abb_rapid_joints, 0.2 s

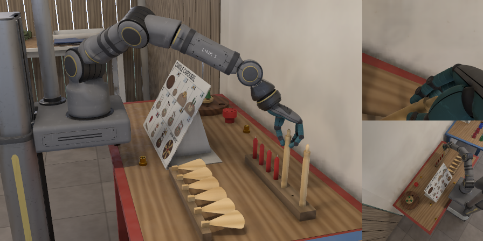R joints 56 56 31 68 -37 27 12, 561 -358 160, 0 0 -100, 87 -50 0, 8, tips 13 29 104, 21 50 105, 5 50 105. Torso joints 595. Base. Camera 50 -1289 594, 22 92 -34, 97 -24 -2
MoveAbsJ [56.3,55.9,31.2,67.9,-36.5,27.3,11.9], vmax, fine, tool0;
g_MoveTo 8.4;
Set_thumb [12.8,28.7,104.0];
Set_index [20.7,49.8,105.1];
Set_middle [5.5,49.6,105.1];
Set_torso [595.4];
Set_base [0.0,0.0,0.0];

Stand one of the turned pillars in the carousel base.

MoveAbsJ [57.0,53.4,32.8,67.4,-35.3,30.4,10.8], vmax, fine, tool0;
g_MoveTo 0.0;
Set_thumb [13.8,41.7,100.0];
Set_index [19.2,43.5,103.1];
Set_middle [5.2,44.0,102.8];
Set_base [0.1,-0.2,0.0];
